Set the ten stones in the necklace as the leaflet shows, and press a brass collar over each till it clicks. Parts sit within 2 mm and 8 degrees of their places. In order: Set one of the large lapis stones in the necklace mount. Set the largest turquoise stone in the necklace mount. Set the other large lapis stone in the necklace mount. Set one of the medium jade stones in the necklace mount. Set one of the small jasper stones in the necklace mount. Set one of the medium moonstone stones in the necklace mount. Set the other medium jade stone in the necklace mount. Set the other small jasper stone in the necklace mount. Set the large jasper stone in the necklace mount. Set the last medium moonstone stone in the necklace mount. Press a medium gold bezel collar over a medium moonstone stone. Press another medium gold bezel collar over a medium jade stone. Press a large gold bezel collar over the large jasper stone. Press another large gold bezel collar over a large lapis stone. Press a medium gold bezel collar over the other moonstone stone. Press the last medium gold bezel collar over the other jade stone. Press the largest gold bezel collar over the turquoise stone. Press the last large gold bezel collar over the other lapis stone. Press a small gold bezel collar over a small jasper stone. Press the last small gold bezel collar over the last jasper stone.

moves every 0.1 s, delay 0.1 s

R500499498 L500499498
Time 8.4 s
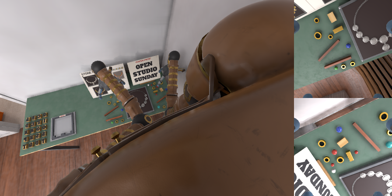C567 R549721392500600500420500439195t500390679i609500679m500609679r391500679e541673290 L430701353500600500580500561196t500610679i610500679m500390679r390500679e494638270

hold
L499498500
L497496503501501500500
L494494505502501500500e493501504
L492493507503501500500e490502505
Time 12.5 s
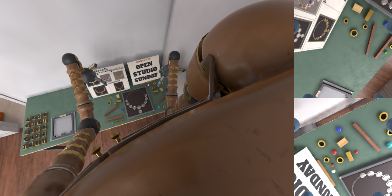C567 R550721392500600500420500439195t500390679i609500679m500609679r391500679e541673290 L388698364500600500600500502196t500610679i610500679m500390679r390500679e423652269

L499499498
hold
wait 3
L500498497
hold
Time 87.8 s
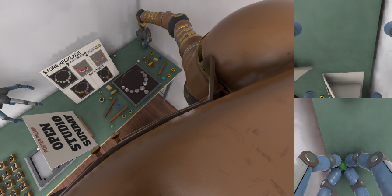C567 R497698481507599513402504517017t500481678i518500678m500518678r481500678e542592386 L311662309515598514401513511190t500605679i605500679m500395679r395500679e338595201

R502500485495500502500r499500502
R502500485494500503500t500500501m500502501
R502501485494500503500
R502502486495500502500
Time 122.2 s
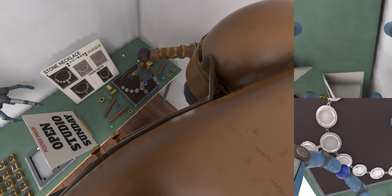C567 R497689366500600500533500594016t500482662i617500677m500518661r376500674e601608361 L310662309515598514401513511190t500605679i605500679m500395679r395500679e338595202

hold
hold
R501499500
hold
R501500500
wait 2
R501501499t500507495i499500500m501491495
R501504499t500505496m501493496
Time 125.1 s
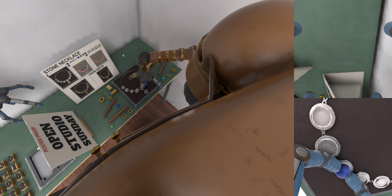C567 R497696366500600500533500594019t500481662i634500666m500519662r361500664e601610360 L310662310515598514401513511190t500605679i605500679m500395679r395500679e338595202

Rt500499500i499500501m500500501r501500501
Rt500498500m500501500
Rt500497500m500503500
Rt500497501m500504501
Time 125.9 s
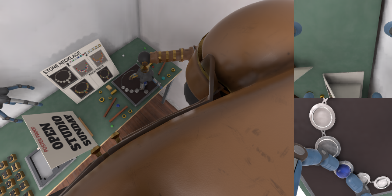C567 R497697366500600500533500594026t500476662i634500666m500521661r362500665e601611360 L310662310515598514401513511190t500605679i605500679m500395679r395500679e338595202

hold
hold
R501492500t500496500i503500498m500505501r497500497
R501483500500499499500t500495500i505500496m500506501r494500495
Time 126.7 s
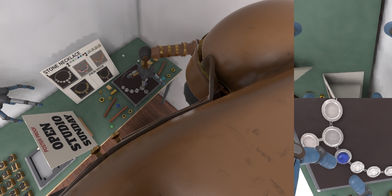C567 R499687367500600500519500598037t500472663i643500660m500529663r358500661e602604362 L310662309515598514402513511190t500605679i605500679m500395679r395500679e338595202

R517495508500483500500
R517498507500483500500r497500497
R516500508499483500500
R515501508500483500500r497500497
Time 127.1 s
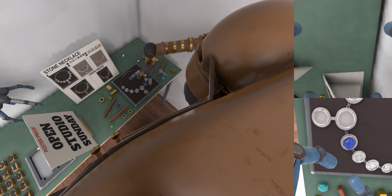C567 R507685371500600500491500600036t500472663i646500658m500528663r357500660e608595362 L310662309515598514401513511190t500605679i605500679m500395679r395500679e338595202

R514502507500483500500r496500496
R515501506500483500500r496500496e505483501
R515500506500483500500e506482501
R515499506500483500500r496500496e505484500
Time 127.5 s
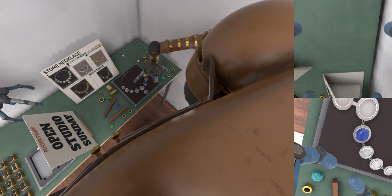C567 R512686374500600500468500595036t500472663i646500658m500528663r357500660e612587361 L310662309515598514401513511190t500605679i605500679m500395679r395500679e338595202

R515499505500483500500r497500497e506484499
R515500505500483500500
R516500505500483500500
R516501504500483500500
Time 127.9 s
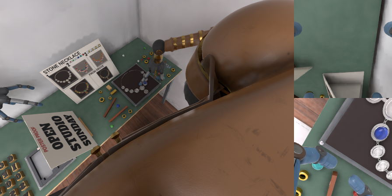C567 R519686376500600500443500582036t500472663i646500658m500528663r357500661e616580360 L310661310515598514401513511190t500605679i605500679m500395679r395500679e338595202

R516502504500483500500r497500497
R516503504500483500500
R517505504500484500500
R517507504500483500500r497500497
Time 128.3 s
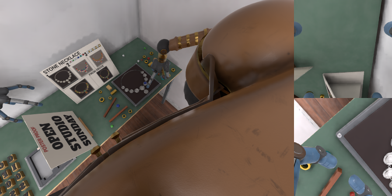C567 R527687379500600500421500561036t500472663i646500658m500528663r359500662e619574358 L310662310515598514401513511190t500605679i605500679m500395679r395500679e338595202

R518509505500483500500e502490499
R519510505500484500500r497500497e502490499
R515511504500487500500r497500497
R512510504500491500500r497500497
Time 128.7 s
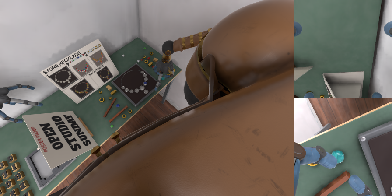C567 R534692381500600500408500539036t500472663i646500658m500528663r360500663e621569356 L310662310515598514401513511190t500605679i605500679m500395679r395500679e338595202

R506505502r494500494
R502501499501499500500
hold
hold
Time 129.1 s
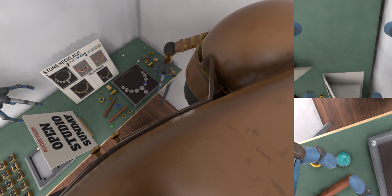C567 R536694382500600500406500533036t500472663i646500658m500528663r360500663e622569355 L310661310515598514401513511190t500605679i605500679m500395679r395500679e337595202

hold
hold
R500499499
hold
R500499499
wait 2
R500505499
R500511499
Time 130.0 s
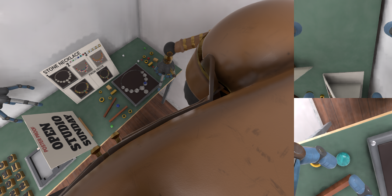C567 R536694382500600501406500533036t500472663i646500658m500528663r360500663e622569355 L310661310515598514401513511190t500605679i605500679m500395679r395500679e338595202

R500514499
R500515499
R501513498
R501510498
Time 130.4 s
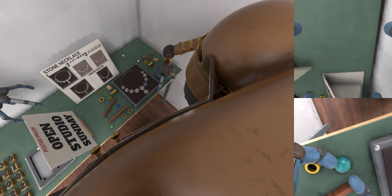C567 R536699382500600500406500533036t500472663i646500658m500528663r360500663e621574356 L310661310515598514401513511190t500605679i605500679m500395679r395500679e338595202

R500507499
R500504499
R500502499
hold
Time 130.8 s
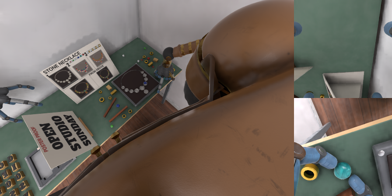C567 R536703382500600501406500533036t500473663i646500658m500528663r360500663e621577356 L310661310515598514401513511190t500605679i605500679m500395679r395500679e338595202

Rt500502500m500497500
Rt500504500m500495500
hold
R501501499t500504501m500496501
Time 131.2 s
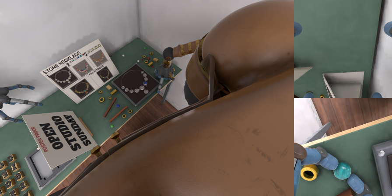C567 R536704382500600501406500533031t500475662i646500658m500525662r360500663e621577356 L310662310515598514401513511190t500605679i605500679m500395679r395500679e338595202

Rt500503501m500496501
Rt500504501m500496501
Rt500499500m500499499
Rt500501498i494500505m500496497r498500498
Ri492500506r502500501
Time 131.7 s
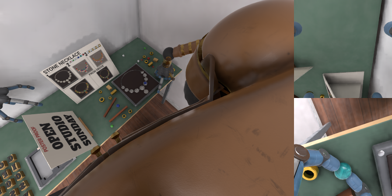C567 R536703382500600501406500533023t500479663i646500658m500521663r360500663e621577356 L310662310515598514401513511190t500605679i605500679m500395679r395500679e338595202

Rt500503499i492500506r504500503
Ri492500506r504500503
Ri492500506r504500503
hold
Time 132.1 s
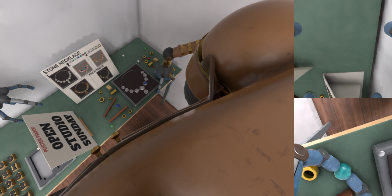C567 R536704382500600501406500533023t500479662i640500662m500521662r363500665e621577356 L310662310515598514401513511190t500605679i605500679m500395679r395500679e338595202

R501500499t500503498i492500506m500494497
R501494499t500506496m500490494
R500485499t500508495i492500505m500487492r504500503
R498473499499501500500i492500505r502500501e500481503
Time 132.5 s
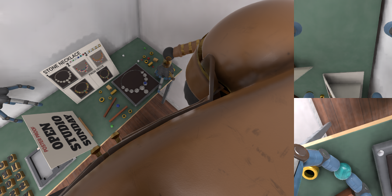C567 R536702382500600501406500533022t500479662i635500666m500521662r367500668e621576356 L310662310515598514401513511190t500605679i605500679m500395679r395500679e338595202

R494466498499502500500t500509494i492500505r501500500e498477505
R483470495500504500500i492500505e493486509
R470479491500506500500i491500505r497500498e484499516
R459488489499507500500i492500504e475509523
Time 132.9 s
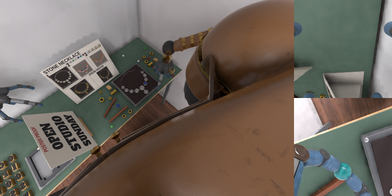C567 R532690381500600501407499537021t500479662i625500672m500520662r375500674e621568357 L310662310515598514401513511190t500605679i605500679m500395679r395500679e337595202

R452494486499509500500
R452494482500510500500i496500502r496500498
R455492477500510500500
R462494470500509500500e471519518
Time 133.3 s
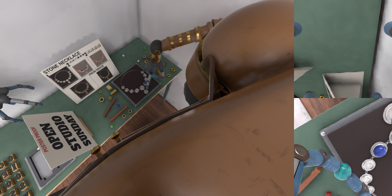C567 R513686375500600500413500549021t500479662i617500676m500520662r373500673e609575367 L310662310515598514401513511190t500605679i605500679m500395679r395500679e338595202

R469498466500508501500r501500500e472519514
R472505468500507501500
R475512472499505500500r504500502
R482512480499503500500r505500503
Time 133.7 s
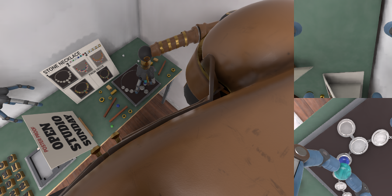C567 R497685362500600500420500560021t500479662i616500677m500520662r373500672e596584374 L310661309515598514401513511190t500605679i605500679m500395679r395500679e338595202

R489508488500502501500r506500503
R495503494
hold
R501499499r503500501
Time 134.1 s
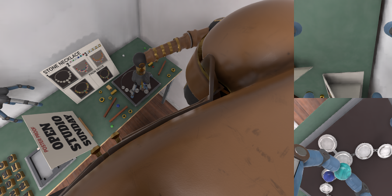C567 R491689356500600499422500563021t500479662i616500677m500520662r380500675e590591375 L311662309515598514402513511190t500605679i605500679m500395679r395500679e338595202

hold
Rr503500501
hold
R501500500
hold
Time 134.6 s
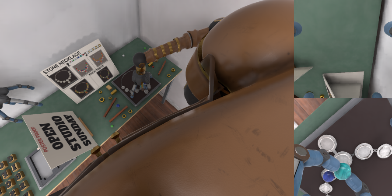C567 R491689356499600499422500563021t500479662i616500677m500520662r384500677e590591375 L310662309515598514401513511190t500605679i605500679m500395679r395500679e338595202

hold
R501502499t500508494m500490494r501500500
R501504499t500506495m500493496
R501505499t500505497m500495498
R501506499t500504497m500496498
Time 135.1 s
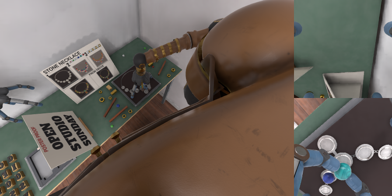C567 R491690356499600499422500563021t500479662i616500677m500520662r385500677e590592375 L310662309515598514401513511190t500605679i605500679m500395679r395500679e338595202

R501506499i501500500m500497499r499500500
R502506499t500503498i503500498r496500499
R502505500i505500497m500497498r494500497
R501504500t500502498i507500496m500497498r493500496
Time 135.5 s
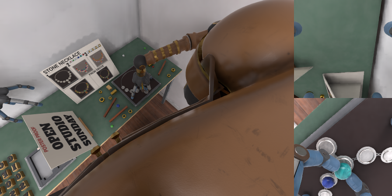C567 R491694356499600499422500563022t500479662i617500676m500521663r382500676e590593374 L310662309515598514401513511190t500605679i605500679m500395679r395500679e338595202

R500504499i508500496r493500496
R500503499t500502499i507500496r493500496
Ri506500497m500498499r494500497
Ri505500497r495500497
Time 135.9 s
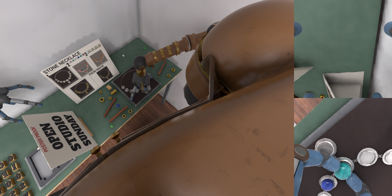C567 R491695356500600500422500563023t500479662i626500672m500521663r374500671e590594374 L310662309515598514401513511190t500605679i605500679m500395679r395500679e338595202

Ri504500498r496500498
Ri503500498m500497498
Rt500501499r498500499
R501500499i502500499m500498498r498500499
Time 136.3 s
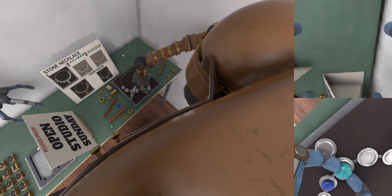C567 R491695356499600499422500563023t500479662i631500669m500522663r369500669e590594374 L310662309515598514401513511190t500605679i605500679m500395679r395500679e338595202

R501501499i502500498
R501502500i502500498m500498499r498500498
R501502500i502500498e496499502
R501502499i503500499r498500498
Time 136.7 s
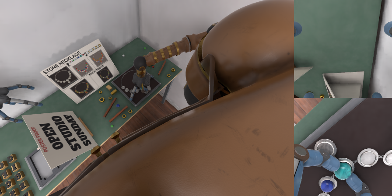C567 R491696356499600499422500563023t500479662i633500667m500522663r367500668e590595374 L310662309515598514401513511190t500605679i605500679m500395679r395500679e338595202

R501503499i501500500r499500499
Rt500501500i499500501m500499500r500500501
Rt500499501i499500500m500501501r501500501
Ri499500500m500502501
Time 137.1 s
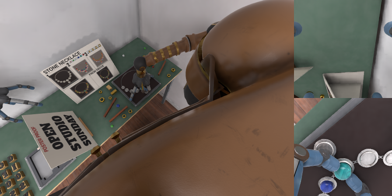C567 R491696356499600500422500563023t500479662i634500667m500521662r365500666e590594374 L310662310515598514401513511190t500605679i605500679m500395679r395500679e338595202

Rt500497501i499500500m500503501
Rt500496501m500504501
Rt500495501m500505501
Rt500495501m500506501
Rt500495502m500505502r502500501
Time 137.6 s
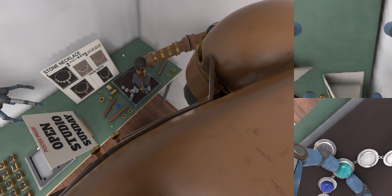C567 R491697356499600500422500563027t500477661i633500667m500523661r365500666e589595374 L310662310515598514401513511190t500605679i605500679m500395679r395500679e338595202

Rt500495502m500501500
Rr502500502
Rt500499501
Rr503500502
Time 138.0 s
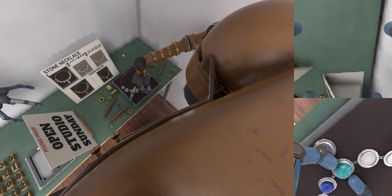C567 R491697356500600500422500563035t500473662i633500667m500528663r365500666e589595374 L310662309515598514401513511190t500605679i605500679m500395679r395500679e338595202

Rr502500501
Rr502500501
R501500499t500501501i513500491m500498500r489500492
R501493499t500503499i511500492m500495497r491500493
R500484499500499500500t500508495i501500499m500487492r499500499
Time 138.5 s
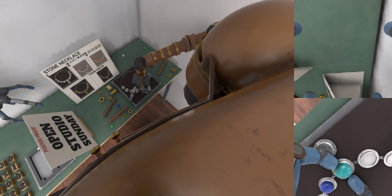C567 R491697356500600500422500563034t500474662i637500665m500527662r363500665e589595374 L310662309515598514401513511190t500605679i605500679m500395679r395500679e338595202

R496476496500494500500t500513491i494500505m500480487r505500504
R490472491500488500500t500498502i503500497m500504503r494500494
R485477486500484500500i511500490r488500489
R482485484500483500500r488500490e471488515
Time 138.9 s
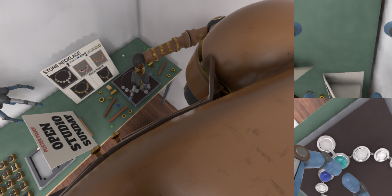C567 R490689355500600499418500558009t500484656i636500666m500512653r365500667e587589377 L310662309515598514401513511190t500605679i605500679m500395679r395500679e338595202

R480492484500483500500t500497502i510500492m500505503r491500492
R481495484500483500500i505500496r495500496
R483497484500483500500i504500497
R483498485500483500500
